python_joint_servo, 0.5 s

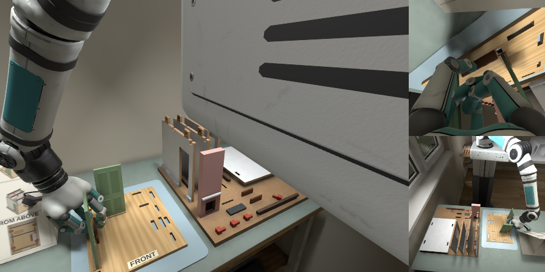R joints -39 90 54 -20 53 139, 543 309 47, -1 -36 -93, 9 -93 36, 20, tips 0 -14 145, -20 7 92, 12 16 147, -12 17 147, 14 4 119. Torso joints 934. Base. Camera 58 258 469, 82 -45 -36, -46 -89 5
arm.servo_j([-0.688, 1.564, 0.935, -0.350, 0.922, 2.421])
arm.gripper.move(0.020)
arm.move_thumb(0.000, -0.014, 0.145)
arm.move_index(-0.020, 0.007, 0.092)
arm.move_middle(0.012, 0.016, 0.147)
arm.move_ring(-0.012, 0.017, 0.147)
arm.move_little(0.014, 0.004, 0.119)
torso.move(0.934)
base.move(0.000, 0.000, 0.000)

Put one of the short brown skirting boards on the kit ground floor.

arm.servo_j([-0.673, 1.212, 1.282, -0.344, 0.920, 2.371])
arm.move_index(-0.020, 0.007, 0.094)
arm.move_little(0.016, 0.005, 0.115)
